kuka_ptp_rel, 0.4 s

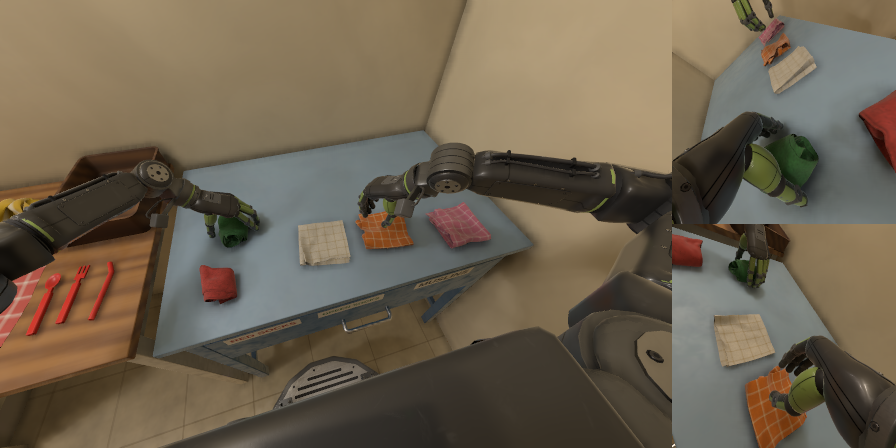R joints 80 71 -87 128 66 -53 29, 418 -208 931, 0 0 -100, 83 56 0, 38, tips 15 21 124, 21 73 126, 4 73 126, -12 74 121, -28 76 109. L joints 80 36 -96 67 123 -60 -72, 540 154 847, -1 1 -100, 0 100 1, 96, tips 15 12 123, 21 -106 124, 4 -107 125, -12 -107 122, -28 -103 103. Torso joints 408. Base. Head -15 52. Camera 96 -20 1370, 59 -16 -79, -26 -97 0

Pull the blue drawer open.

R: PTP_REL {A1 -0.92, A2 0.69, A3 0.46, A4 1.81, A5 -4.56, A6 -0.62, A7 7.07}
R: GRIP(37.6)
L: PTP_REL {A1 -0.82, A2 -0.32, A3 0.17, A4 -0.67, A5 -0.15, A6 0.30, A7 -0.60}
